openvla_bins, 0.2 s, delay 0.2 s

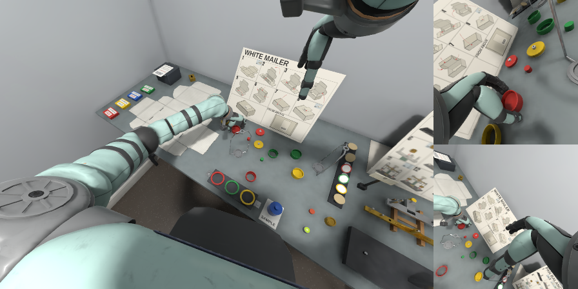R 162 -126 273, 3 55 84, 31 -80 51, 81, tips 13 -10 103, 18 89 104, 3 90 105. L 96 -79 728, 3 54 84, -93 33 -17, 53, tips 12 -7 105, 18 -72 106, 4 -72 105. Base. Head 17 52. Camera 595, -3 -54 -84

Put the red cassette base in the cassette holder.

128 128 128 128 128 128 255 128 128 128 128 128 128 128 128 128 128 128 128 128 128 128 134 128 126 128 128 130 128 128 130 128 128 128 128 128 128
